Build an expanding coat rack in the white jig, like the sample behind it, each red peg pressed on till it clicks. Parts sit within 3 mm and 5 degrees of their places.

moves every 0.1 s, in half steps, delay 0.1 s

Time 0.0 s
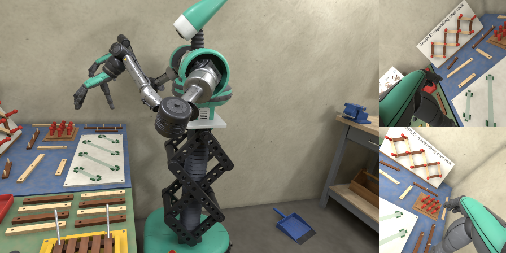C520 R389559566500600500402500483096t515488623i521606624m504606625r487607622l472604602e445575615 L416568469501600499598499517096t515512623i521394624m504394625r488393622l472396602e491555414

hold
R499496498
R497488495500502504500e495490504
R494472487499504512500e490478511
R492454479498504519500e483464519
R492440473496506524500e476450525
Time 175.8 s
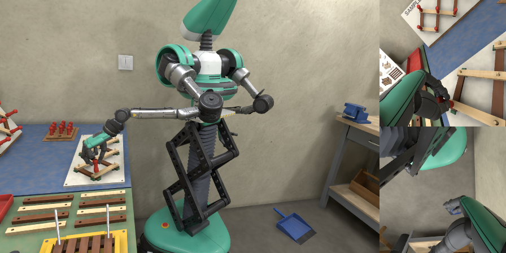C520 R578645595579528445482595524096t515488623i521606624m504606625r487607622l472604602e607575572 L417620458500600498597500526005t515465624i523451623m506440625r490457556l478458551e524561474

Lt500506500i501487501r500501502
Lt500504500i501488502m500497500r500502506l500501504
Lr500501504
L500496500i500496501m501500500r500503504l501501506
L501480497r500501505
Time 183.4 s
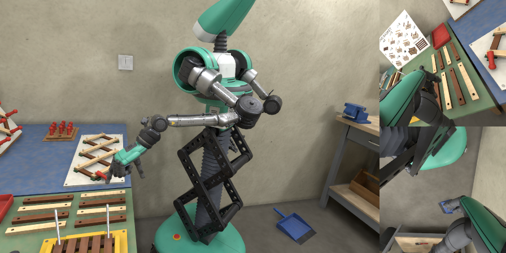C520 R588645590587528460478595520096t515488623i521606624m504606625r487607622l472604602e620575572 L454615425501600498590500543071t515512623i516395624m506457576r490460566l478461559e556559460

L493470508502520508500t500490501i499512501e508498507
L488456512502532514500t500488501i500516501e509498509
L487450515501536517500t500487500i500513500e506498508
L485452516499536516500t500488500i500513500e507498505
L485454516499536516500t500487500i500513500e503498501
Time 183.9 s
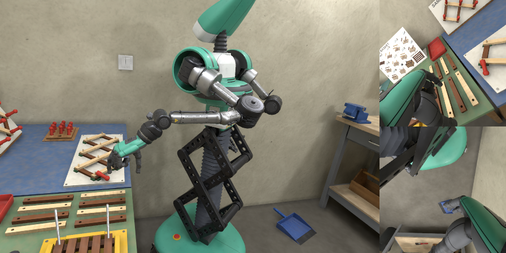C520 R588645590587528460478595520096t515488623i521606624m504606625r487607622l472604602e620575572 L451606428491600500597509522048t515498624i515412625m506457574r490460566l478461559e558559462

L485460516499538516500t500486500i500513500
L485464516497538517500t500488500i500512500
L485470516497536517500t500490500i500505500
L487474515495536518500t500492500i500504500
L485476516495536518500t500499500i500504500l501500500
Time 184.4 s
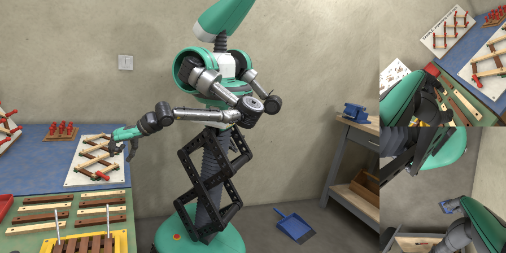C520 R588645590587528460478595520096t515488623i521606624m504606625r487607622l472604602e620575572 L447597433477597503597523489022t515480624i515428625m506457574r490460566l478461559e556561462

L485480516493534519500i500501500
L485484516493534517500t500501500e478536500
L485490516491534518500t501492499i501506499m500499499e468554507
L486492518489536519500t500498500i500501500m500499500e458566514
L486496518489534519500t500497500i500502500e459556511
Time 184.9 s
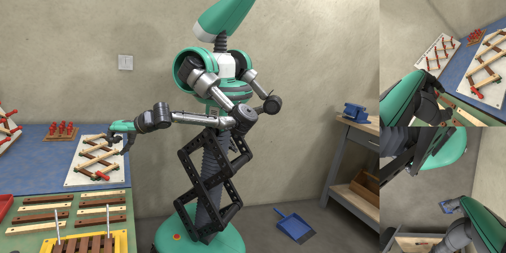C520 R588645590587528460478595520096t515488623i521606624m504606625r487607622l472604602e620575572 L443592437462592506583537458016t515476624i516432625m506457574r490460566l479461559e549572463

L484498517488534517500i499498500m500500501
L485502516486532518500
L485504516486532518500
L485508516484532519500
L484510517484532519500
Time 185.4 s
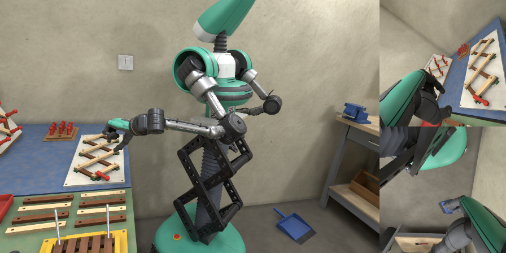C520 R588645590587528460478595520096t515488623i521606624m504606625r487607622l472604602e620575572 L439592441449586509560542432017t515475624i515431625m506456574r490460566l479461559e542579462

L486512518483530519500
L486516518483530519500
L486520518481528520500
L484522517481528520500e483504493
L485528516480528518500e489500490
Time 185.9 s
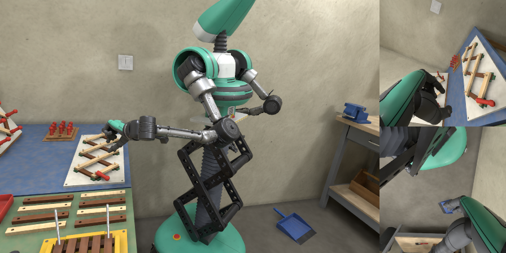C520 R588645590587528460478595520096t515488623i521606624m504606625r487607622l472604602e620575572 L435596446437577511531538413016t515475624i515431625m506456574r490460566l479461559e537582462

L485534516478528519500e486504493
L486540518478526519500
L484544519476526520500
L485550516476524520500
L485554516475524521500
